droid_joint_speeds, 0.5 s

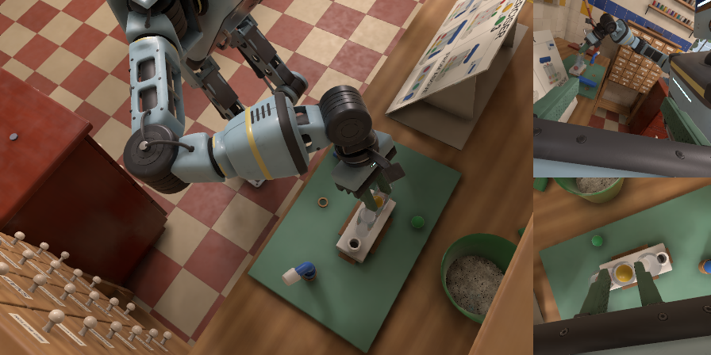R joints 119 51 -78 99 -110 85 51, 621 -295 954, 44 -4 -90, -8 -100 0, 33. L joints 58 40 18 115 -51 89 -22, 404 265 1110, 4 -100 -7, -98 -5 18, 110. Torso joints 355. Base. Camera 684 -595 1674, -32 27 -91, 80 59 -11

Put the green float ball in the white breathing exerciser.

[0.01, -0.07, -0.01, -0.05, -0.04, 0.04, 0.09, 0.63, 0.00, 0.00, 0.00, 0.00, 0.00, 0.00, 0.00, 0.00, 0.000, 0.000, 0.000, 0.000]
